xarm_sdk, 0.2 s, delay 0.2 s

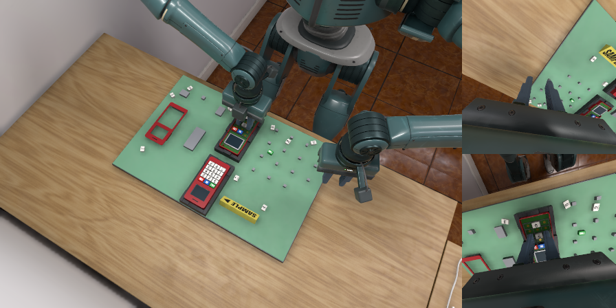R 356 -58 54, 0 0 -100, 0 100 0, 20. L 419 204 114, 0 0 -100, 34 -94 0, 27. Base. Camera 791 139 838, -39 -21 -90, -49 87 1
right.set_servo_cartesian([355.9, -58.1, 53.8, -179.9, -0.1, 179.9])
right.set_gripper_position(152)
left.set_servo_cartesian([418.7, 203.7, 113.8, -179.9, -0.1, 19.8])
left.set_gripper_position(206)
base.move(0.0, 0.0, 0.0)

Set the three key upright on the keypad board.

right.set_servo_cartesian([352.9, -62.7, 63.0, -179.9, -0.1, 178.4])
left.set_servo_cartesian([418.5, 203.7, 113.8, -179.9, -0.1, 19.8])
base.move(-0.2, 0.0, 0.0)
